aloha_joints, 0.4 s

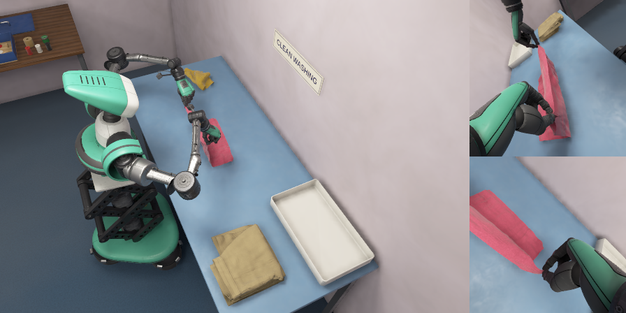R joints 106 55 -80 121 80 -90 60, 455 -145 998, -24 -3 -97, 97 7 -24, 0, tips 13 44 122, 16 54 124, 7 45 63, -10 43 56, -22 42 51. L joints 115 68 -95 113 120 -66 -38, 447 166 998, 0 0 -100, -19 98 0, 0, tips 16 -42 123, 17 -55 124, 6 -45 63, -10 -43 56, -22 -42 51. Torso joints 207. Base. Camera 55 -1249 2320, 28 57 -77, 91 -42 2
[2.004, 1.186, -1.658, 1.969, 2.100, -1.150, -0.659, 0.00, 0.016, -0.042, 0.123, 0.017, -0.055, 0.124, 0.006, -0.045, 0.063, -0.010, -0.043, 0.056, -0.022, -0.042, 0.051, 1.847, 0.968, -1.401, 2.105, 1.400, -1.571, 1.050, 0.00, 0.013, 0.044, 0.122, 0.016, 0.054, 0.124, 0.007, 0.045, 0.063, -0.010, 0.043, 0.056, -0.022, 0.042, 0.051, 0.207, 0.000, 0.000, 0.000]

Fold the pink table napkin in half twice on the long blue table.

[2.001, 1.128, -1.663, 1.880, 2.113, -1.155, -0.695, 0.00, 0.020, -0.072, 0.107, 0.022, -0.025, 0.107, 0.006, -0.045, 0.063, -0.011, -0.042, 0.056, -0.021, -0.042, 0.050, 1.865, 0.929, -1.428, 2.023, 1.396, -1.551, 1.011, 0.00, 0.019, 0.071, 0.107, 0.023, 0.025, 0.107, 0.007, 0.045, 0.063, -0.011, 0.043, 0.056, -0.022, 0.042, 0.051, 0.206, -0.019, 0.000, 0.000]
